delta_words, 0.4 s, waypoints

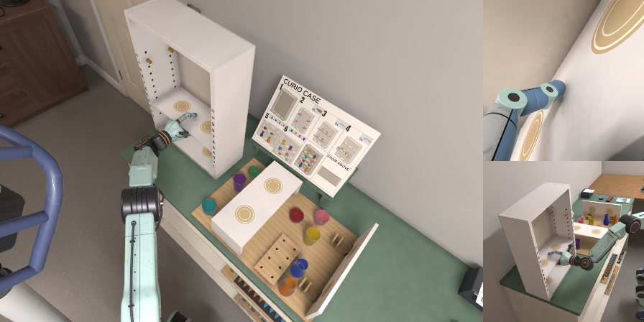R -141 890 843, 66 0 75, 0 100 0, 24, tips 0 -6 146, 22 17 147, -22 17 147. Base. Camera 1071, 5 82 57, 100 -7 0

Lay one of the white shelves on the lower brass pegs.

R down 2 away 1 open 21t500482500i511505499m490504499 B500500500
